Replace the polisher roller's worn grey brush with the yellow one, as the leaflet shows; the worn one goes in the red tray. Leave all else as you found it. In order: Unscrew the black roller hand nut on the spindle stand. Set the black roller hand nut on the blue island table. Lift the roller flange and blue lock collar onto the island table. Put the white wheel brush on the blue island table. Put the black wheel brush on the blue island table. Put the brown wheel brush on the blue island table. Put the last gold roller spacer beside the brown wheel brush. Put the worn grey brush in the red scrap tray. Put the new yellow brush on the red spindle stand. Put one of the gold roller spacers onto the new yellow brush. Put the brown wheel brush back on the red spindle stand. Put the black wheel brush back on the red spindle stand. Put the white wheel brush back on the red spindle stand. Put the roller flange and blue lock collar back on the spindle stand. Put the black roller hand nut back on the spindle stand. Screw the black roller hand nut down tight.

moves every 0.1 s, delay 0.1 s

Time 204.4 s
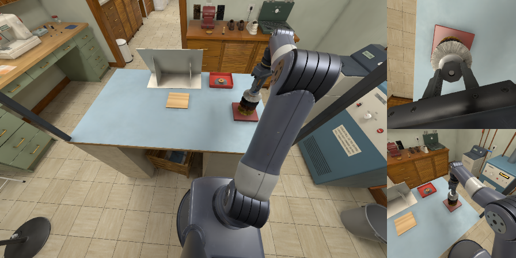C557 R581614390500600500406500465038e555543311 E504556

R501499500499557500500
R502499501499557500500
R502499500499556500500
R502499500499556500500
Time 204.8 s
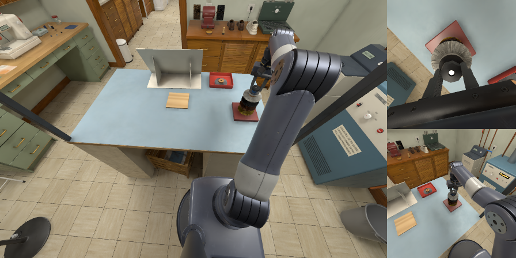C557 R581614390500600500412500547038e555543311 E504556

R502499500499556500500
R502499500499557500500
R502499500499557500500
R502499500499557500500
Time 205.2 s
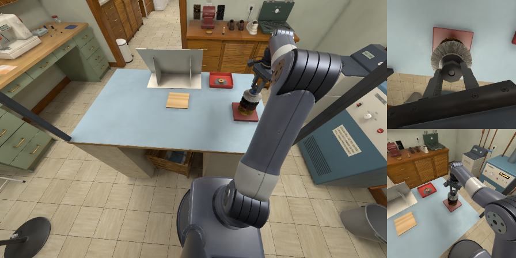C557 R581614390500600501486499599038e555542311 E504556

R502499500498557500500
R502499500498554500500
R502499500499541500500
R502499500499528500500
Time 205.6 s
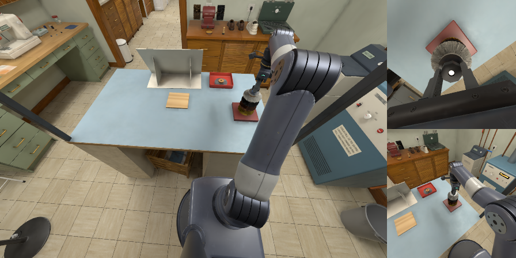C557 R581614390500600501554499584038e555542311 E504556

R501500499500498500500
hold
hold
hold
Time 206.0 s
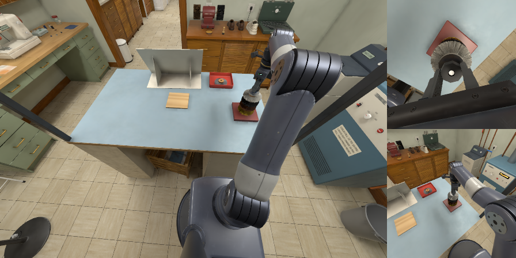C557 R581614390500600501563499578038e555542311 E504556

hold
R501500499500500500518
hold
hold
R500499499
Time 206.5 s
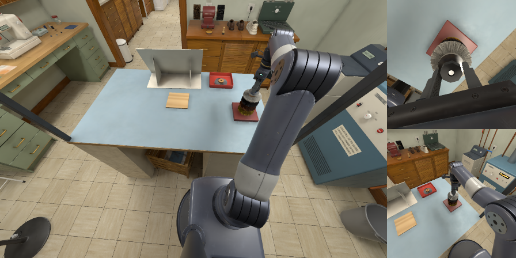C557 R581614390500600501563499578049e555542311 E504556

R500498499500500500514
R500487499
R499472499
R497461490
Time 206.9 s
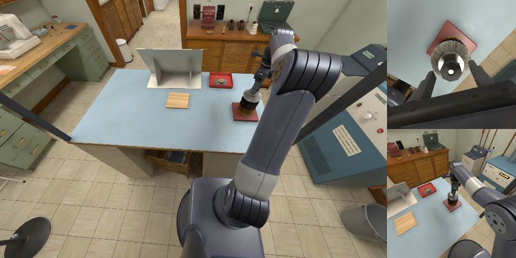C557 R581612390500600501563499578070e555542310 E504556

R494459478500500500540
R492467470
R491481469
R493491479
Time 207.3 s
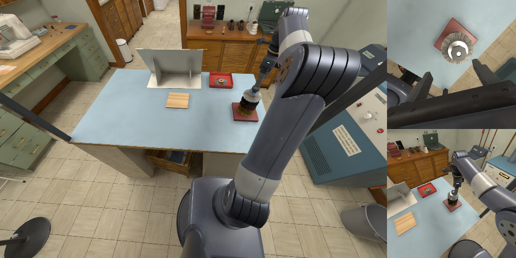C557 R579595381500600501563499578092e551534299 E504556

R497496491
hold
hold
hold
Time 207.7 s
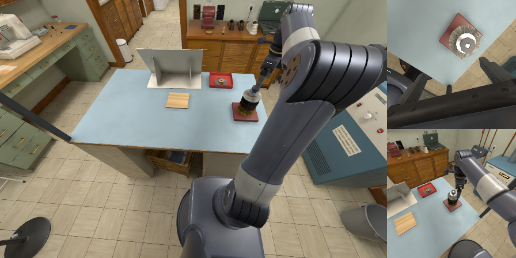C557 R577594377500600501563499578110e551533297 E504556

hold
hold
hold
hold
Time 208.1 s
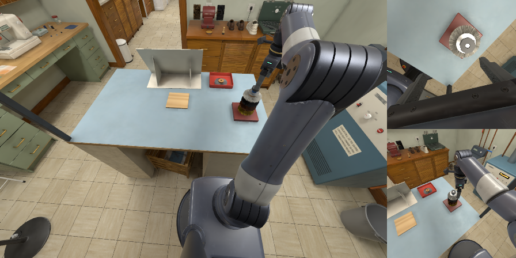C557 R577594377500600501563499578110e551533297 E504556

hold
hold
hold
hold
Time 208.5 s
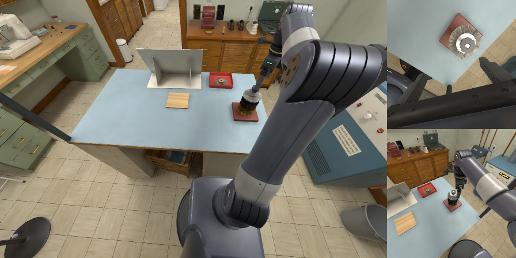C557 R577594377500600501563499578110e551533297 E504556

done
